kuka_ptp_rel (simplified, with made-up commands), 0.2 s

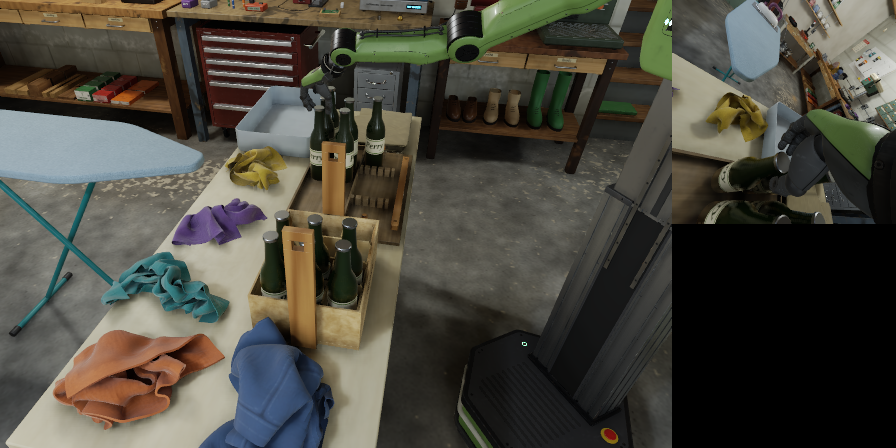R joints 38 41 41 -62 33, 514 -653 239, -21 -13 -97, 52 -85 0, 42, tips 14 18 124, 24 75 125, 6 75 126, -10 40 66. Torso joints 931. Base. Camera 966 481 773, -32 -72 -61, -92 40 1

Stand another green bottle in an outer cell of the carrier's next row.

PTP_REL {A1 0.37, A2 -0.55, A3 -2.99, A4 3.37, A5 -1.18}
GRIP(41.5)
